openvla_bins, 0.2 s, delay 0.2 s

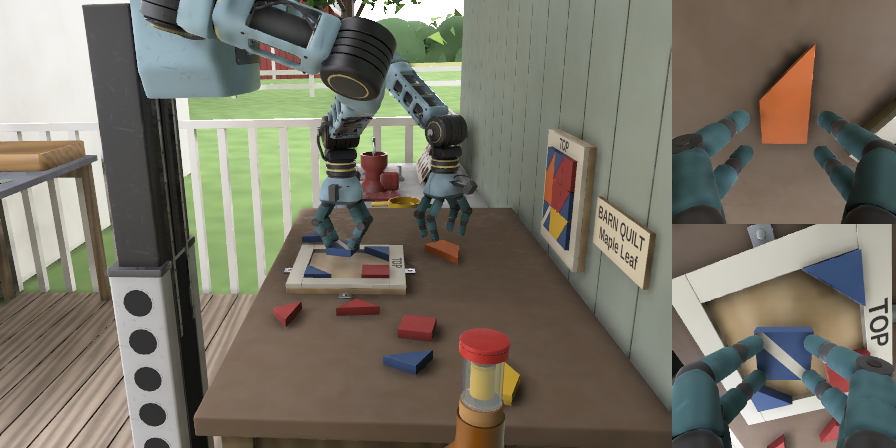R 14 31 1197, 3 96 28, 93 8 -36, 34, tips 18 -25 130, 19 25 130, -19 25 130, -19 -25 130. L 237 14 1292, 2 96 29, -85 17 -50, 59, tips 19 37 131, 19 -38 131, -19 -38 131, -19 37 131. Base. Camera 446, -3 -96 -29

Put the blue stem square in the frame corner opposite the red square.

123 130 135 127 118 125 45 128 128 128 128 128 128 128 128 128 128 128 128 128 128 128 128 128 128 134 128 128 128 128 128 128 128 128 128 128 128 128 128 128 128
